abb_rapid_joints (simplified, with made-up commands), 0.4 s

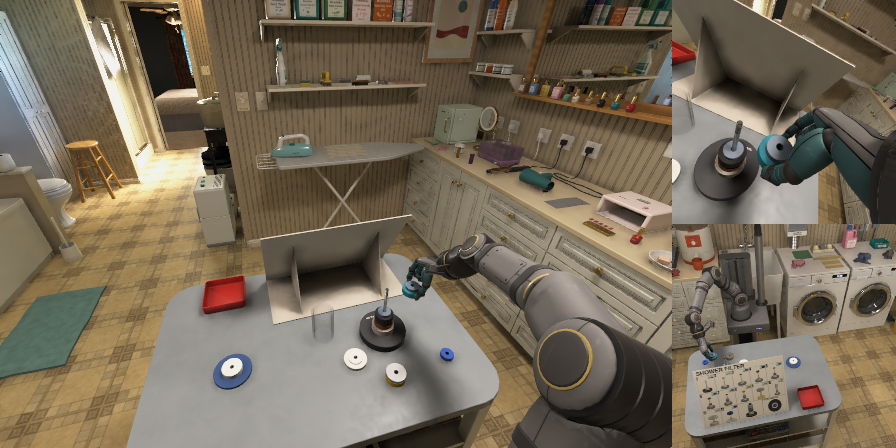R joints 71 31 50 92 13 40 -28, 529 -168 1022, 3 34 -94, 100 -8 0, 28, tips 13 10 104, 12 65 105, 5 37 56. Torso joints 542. Base. Camera 27 138 1538, 84 -19 -51, -22 -98 0
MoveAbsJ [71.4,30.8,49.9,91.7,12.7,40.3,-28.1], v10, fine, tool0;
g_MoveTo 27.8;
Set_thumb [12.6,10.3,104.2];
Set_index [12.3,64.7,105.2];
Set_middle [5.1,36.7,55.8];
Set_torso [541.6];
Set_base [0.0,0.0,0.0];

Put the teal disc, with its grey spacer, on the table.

MoveAbsJ [73.2,40.7,46.3,92.9,10.9,32.4,-34.4], v200, fine, tool0;
g_MoveTo 12.9;
Set_thumb [13.6,15.7,103.8];
Set_index [13.4,59.5,104.5];
Set_middle [5.1,36.7,55.7];
